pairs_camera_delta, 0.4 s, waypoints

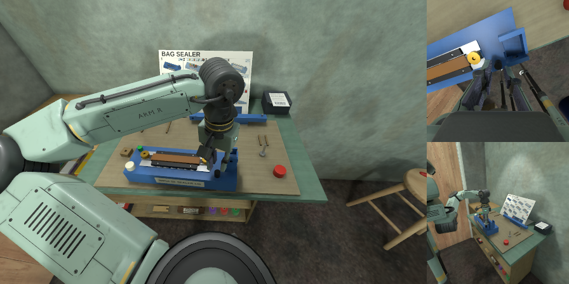R 13 62 476, 0 69 72, 90 32 -31, 24. Base. Camera 519, 0 -69 -73

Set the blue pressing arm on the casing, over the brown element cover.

position x=+12 y=-77 z=+10 rotation rx=+0.1 ry=+9.1 rz=+9.2 grip=+22 | base forward=+0 left=+0 turn_left=+0.0
